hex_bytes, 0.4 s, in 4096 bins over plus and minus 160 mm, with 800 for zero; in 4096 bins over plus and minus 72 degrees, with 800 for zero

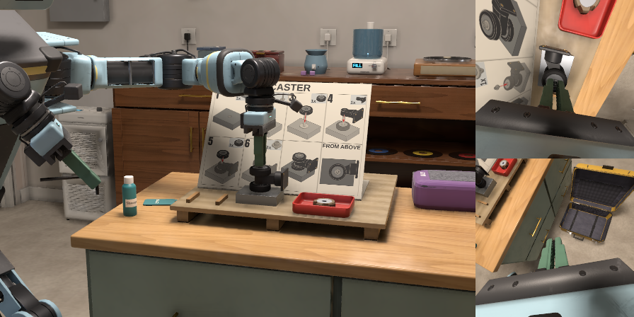R -250 282 1065, 61 77 18, 28 0 -96, 4. L 52 353 1506, 0 100 -1, -32 -1 -95, 8. Base. Camera 1154, 0 23 97, 100 1 0

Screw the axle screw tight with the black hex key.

800800800800800800FFB801804801800801DA5FFF800800800
